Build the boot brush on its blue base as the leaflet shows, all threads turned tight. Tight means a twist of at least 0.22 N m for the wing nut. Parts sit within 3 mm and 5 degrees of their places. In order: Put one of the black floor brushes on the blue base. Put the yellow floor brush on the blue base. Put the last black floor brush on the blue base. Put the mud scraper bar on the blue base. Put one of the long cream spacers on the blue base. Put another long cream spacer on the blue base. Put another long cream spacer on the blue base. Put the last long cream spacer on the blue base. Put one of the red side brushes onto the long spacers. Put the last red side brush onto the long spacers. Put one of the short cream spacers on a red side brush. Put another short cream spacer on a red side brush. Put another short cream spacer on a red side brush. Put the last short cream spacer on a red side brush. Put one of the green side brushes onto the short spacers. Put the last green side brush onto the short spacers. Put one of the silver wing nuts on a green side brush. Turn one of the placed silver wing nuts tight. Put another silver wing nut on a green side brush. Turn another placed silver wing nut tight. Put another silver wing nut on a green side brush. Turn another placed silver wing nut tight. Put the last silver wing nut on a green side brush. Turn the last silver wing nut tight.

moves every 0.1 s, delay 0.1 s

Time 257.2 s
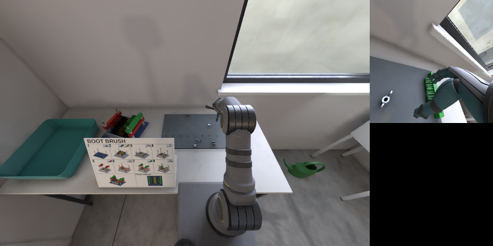C549 R564660401500600500569500572070t513498605i520581606m505580605e540569314 E500550

R528513506500530500500
R528513507500529499500
R529513507500529499500
R528513506500529500500
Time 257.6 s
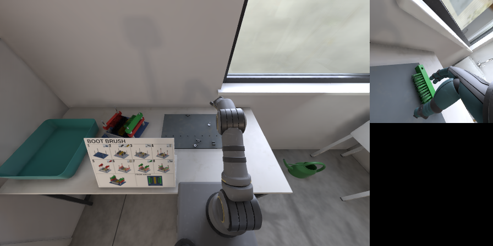C549 R575665403500600500591500541070t513498605i520581606m505580605e540579321 E500550

R527512506500528500500
R523511505500524500500
R518510504500519500500
R511507502500511500500
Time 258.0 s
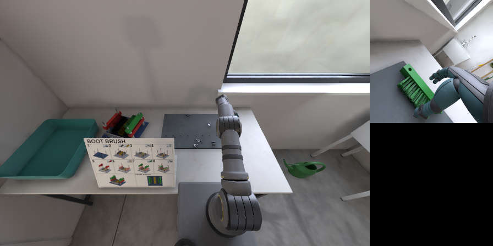C549 R584670405500600500600500508070t513498605i520581606m505580605e544595327 E500550

R505503501
hold
hold
hold
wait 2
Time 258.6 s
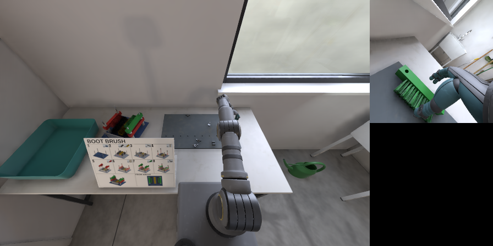C549 R586671406500600500600500501070t513498605i520581606m505580605e546603328 E500550

hold
R501510500501501499500
R501521500
R501526500
R501522500
R501514499
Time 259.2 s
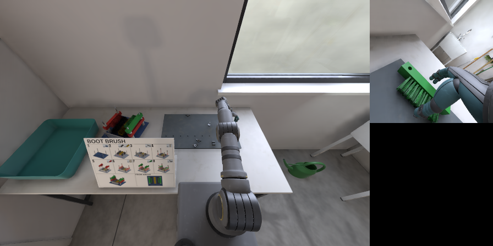C549 R586677406501600500600499501070t513498605i520581606m505580605e546607329 E500550

hold
hold
hold
Rt500502500i500498500m500497500
Rt500508500i500492500m500492500
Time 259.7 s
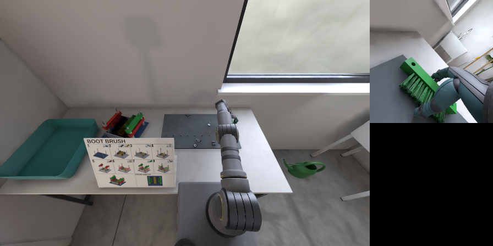C549 R586681406501600501600499501070t513498605i520581606m505580605e546610329 E500550

Rt500511500i500489500m500488500
Rt500511500i500489500m500488500
Rt500506500i500489500m500491500
Rt500503500i500501500m500500499
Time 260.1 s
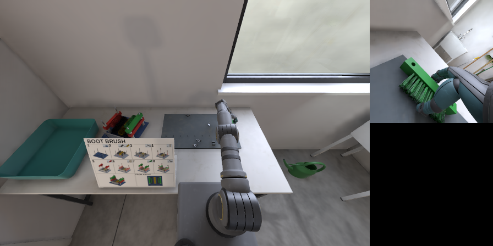C549 R586680406501600501600499501053t513505605i520571606m505571606e546610329 E500550

Rt500509500i500501500m500499499
Rt501514500i499499500m500498499
Rt501512500i499496500m500495500
Ri500494499m500493499
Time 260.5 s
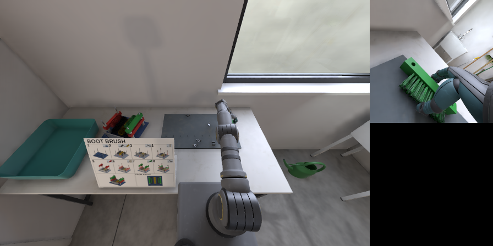C549 R586680406501600501600499501053t513506605i520572606m505572605e546610329 E500550

hold
hold
R498488500500498500500t500511499i499495500
R495478500500496500500
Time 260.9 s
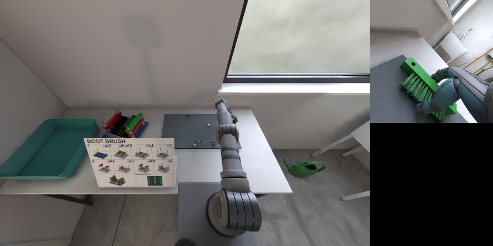C549 R586681406501600501600499501052t513506605i520571605m506571605e546610329 E500550

R487470500500488500500
R479470499500481500500
R471470498500474500500e486444485
R466471498499470500500
